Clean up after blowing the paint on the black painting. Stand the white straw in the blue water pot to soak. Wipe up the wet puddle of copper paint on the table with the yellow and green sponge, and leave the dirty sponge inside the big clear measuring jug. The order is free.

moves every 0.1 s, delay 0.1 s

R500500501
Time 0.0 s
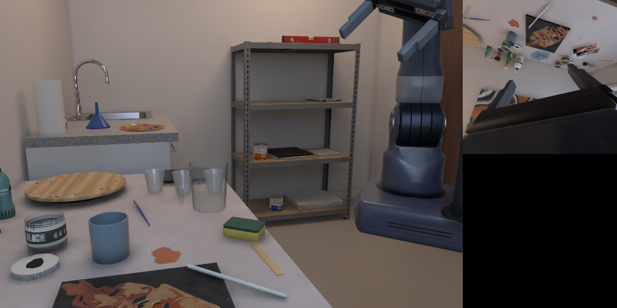C510 R558484409429568482555538426110e623437501

R496508500499501500500
R491520499499503500460
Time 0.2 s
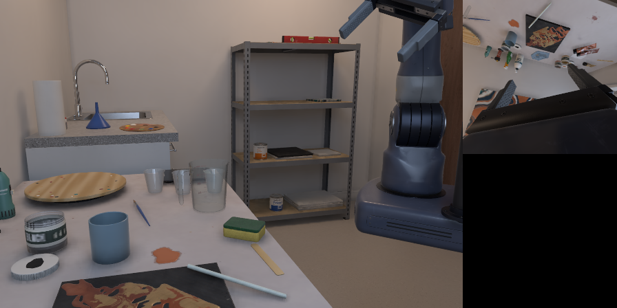C510 R558485409429568482555538426110e623437501

R485531498497506500460
R481539498495510501460
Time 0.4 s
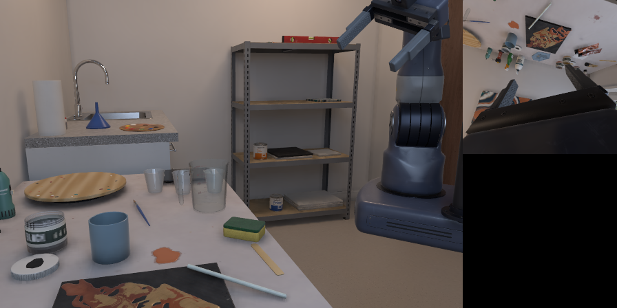C510 R556490409429568484553537424097e623436499

R479544498494513501460
R479546497494514501460
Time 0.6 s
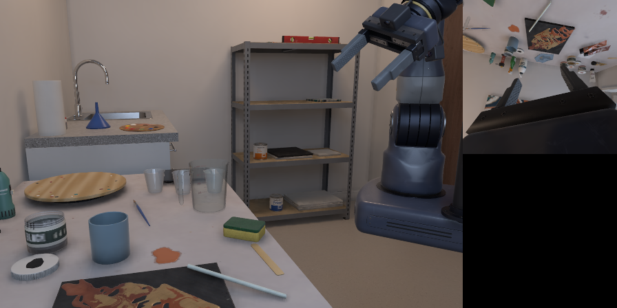C510 R551500408427567487546534418079e622435493

R479546497494514501460
R479544497493514502467
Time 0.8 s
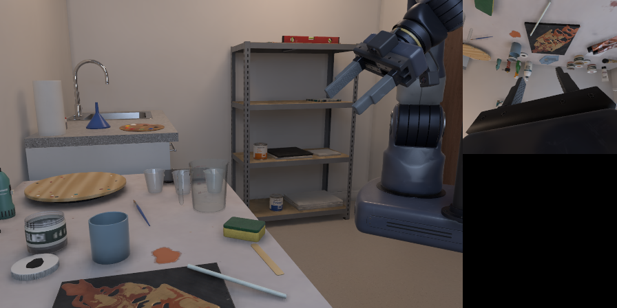C510 R546510407425566492536531412061e619435485

R479546498493514502500
R479545498494514502500
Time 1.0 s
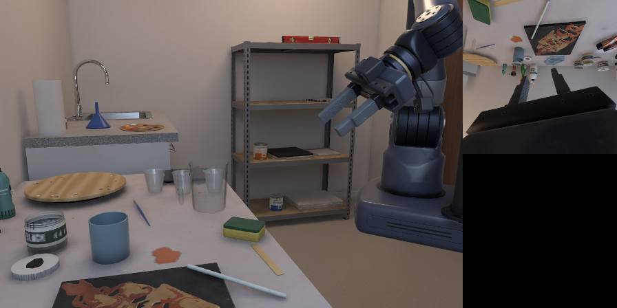C510 R541520406424565497526526407043e615435475

R479545498494514502500
R479544498493513503500
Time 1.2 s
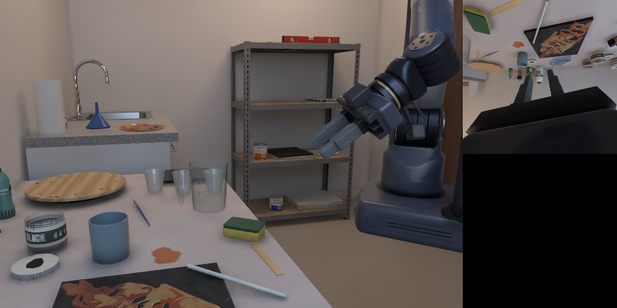C510 R537531406423564503515523404032e610436464

R479545499493513503500
R479546499493514503500
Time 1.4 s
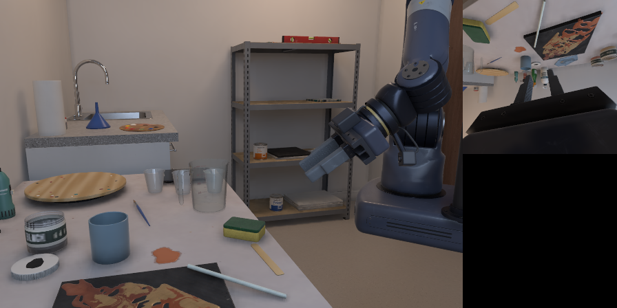C510 R532541405422562507505518402032e605440454

R479545499494514503500
R480544499494513503500
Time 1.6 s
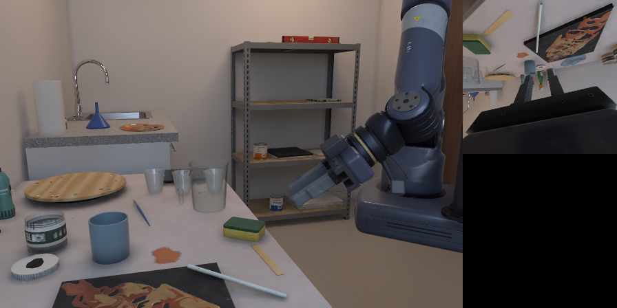C510 R527551405422561513494513401032e598445443

R481542500494512503500
R482539501494511504500
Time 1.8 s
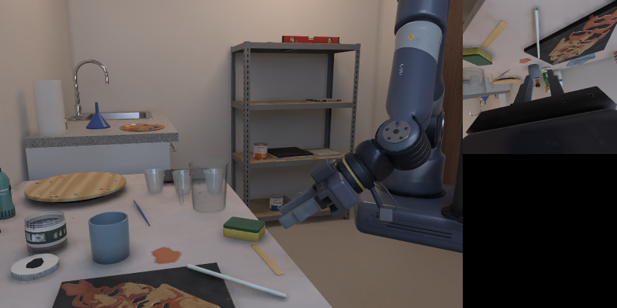C510 R522561404422560518484508402032e592452434

R484533501495510503500
R486529502496508502500
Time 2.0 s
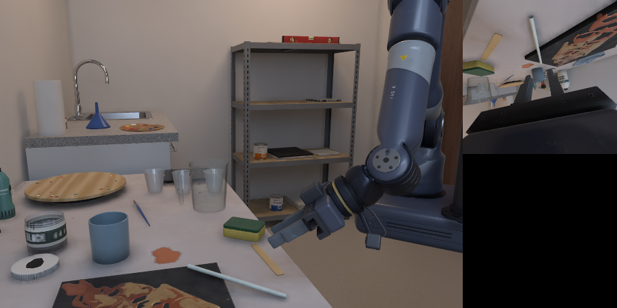C510 R518570404422558522475504403032e586459427

R489524502497505502500
R492519502499502501500
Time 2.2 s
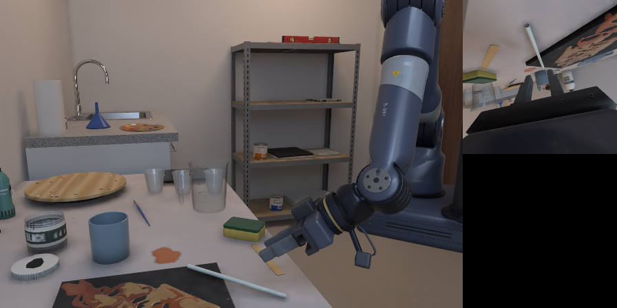C510 R515576405423558525470501405032e582465423

R495512502
hold
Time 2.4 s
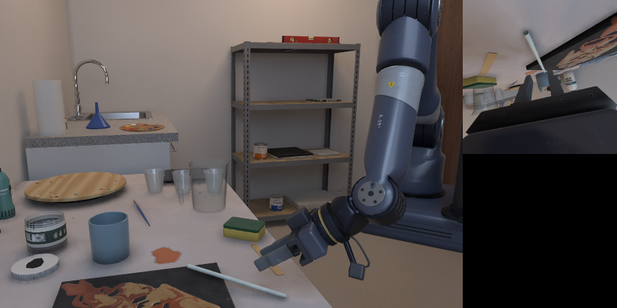C510 R514580405423558526469500405032e580469421

R500500501
hold
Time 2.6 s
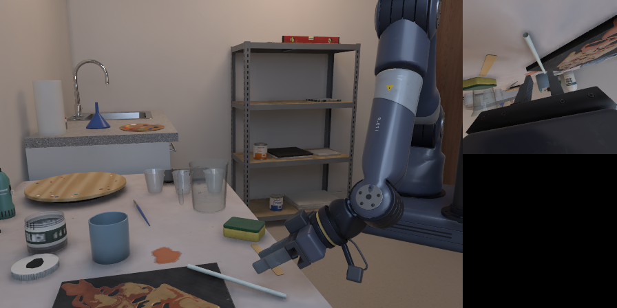C510 R513580405422558526469500405032e579470420

hold
hold
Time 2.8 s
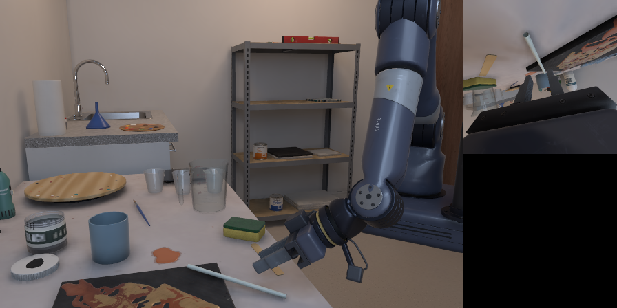C510 R513580405422558526469500405032e579470420

hold
R501499501
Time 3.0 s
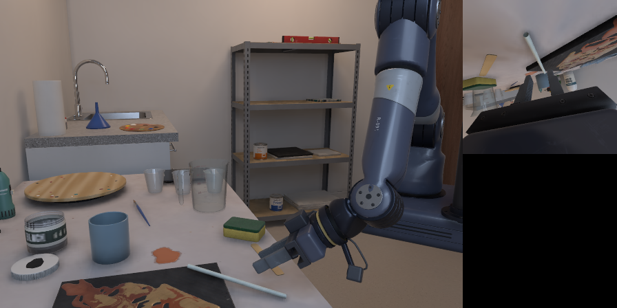C510 R513580405422558526469500405032e579470420

hold
R500499501
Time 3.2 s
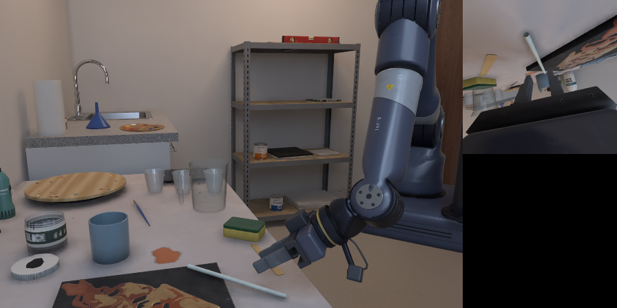C510 R513580405422558526469500405032e579470420

R500499501
hold
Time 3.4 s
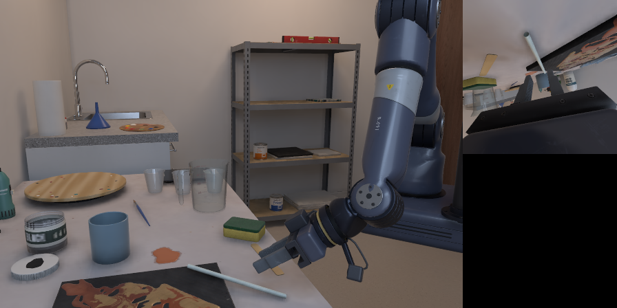C510 R513580405422558526469500405032e579470420

R499502501
R492511503
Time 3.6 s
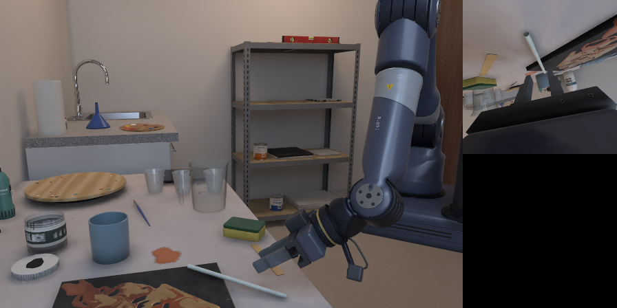C510 R513580405422558525469500405032e579469420

R486520505
R486522505
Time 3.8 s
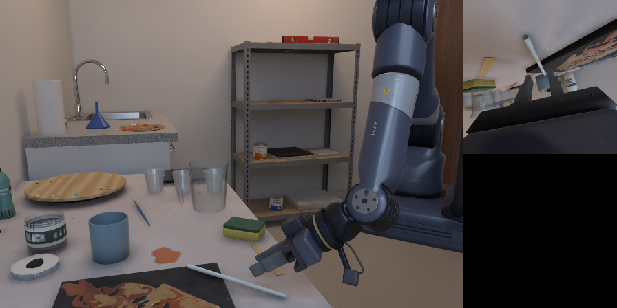C510 R511584406422558525469500405032e577471420

R489519504499500500490
R493515503
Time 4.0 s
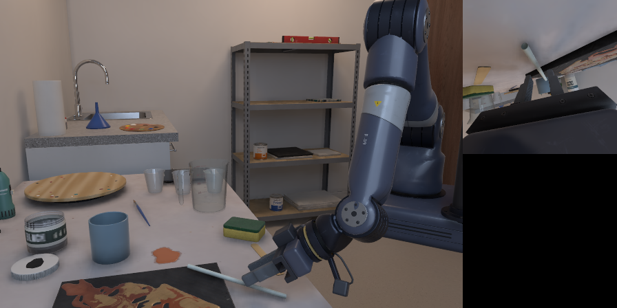C510 R508588407423558526469500405032e574476419

R495510502
R498504501
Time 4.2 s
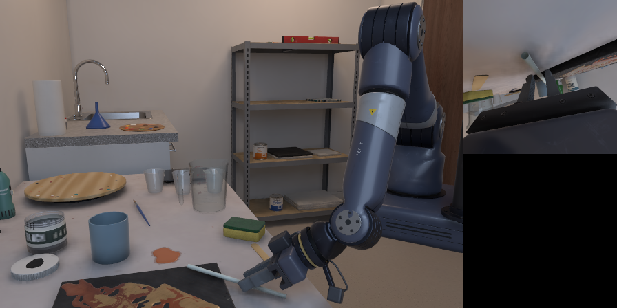C510 R506592407423558525469500405022e572479418

R500501501
hold
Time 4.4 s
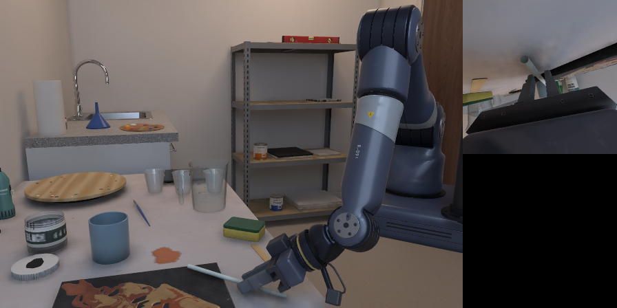C510 R506592407423558525469500405022e571480418

R501500501500500500485
hold
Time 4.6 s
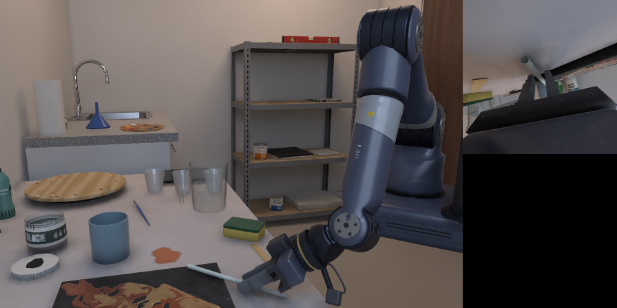C510 R506592407423558525469500405018e571480418

R500499501
hold
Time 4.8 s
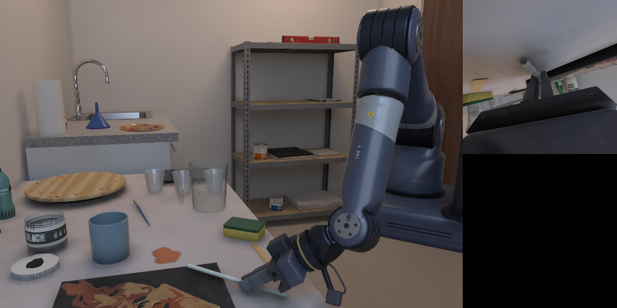C510 R506593407423558525469500405008e571480417

hold
R501499501500500501497
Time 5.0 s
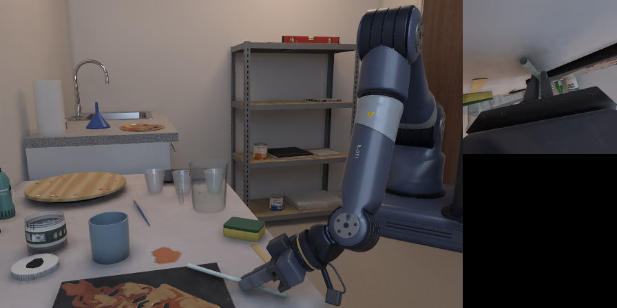C510 R506592407423558525469500405008e571480418

hold
hold
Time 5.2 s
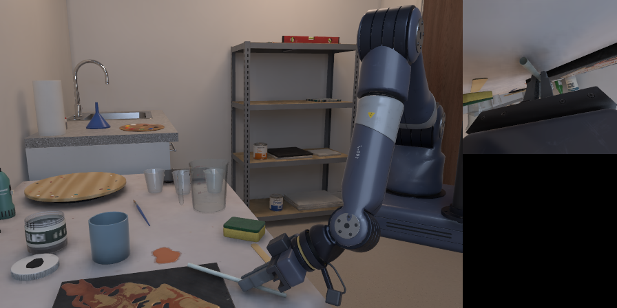C510 R506592407422557525469500405007e571480417

R500497500
R499486501498501500500
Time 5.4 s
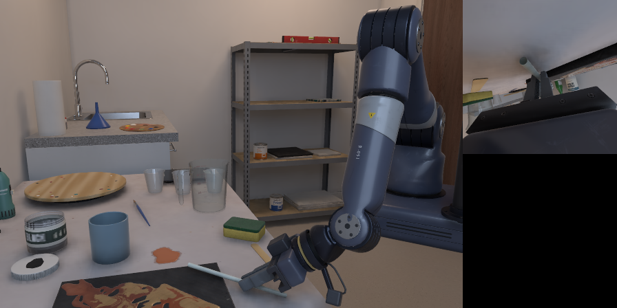C510 R506592407422557525469500405007e571480417

R497473502495502500500
R493467504487504500500
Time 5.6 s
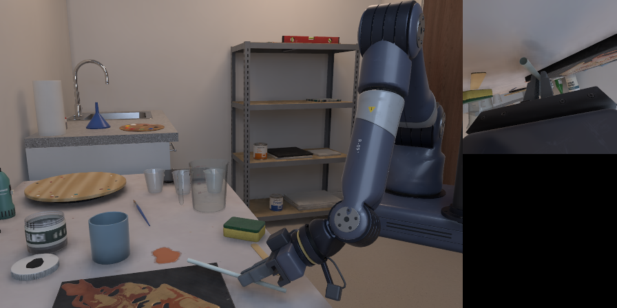C510 R506588407422558525468498405007e572478419

R488467506478506501500
R485469508474508500500
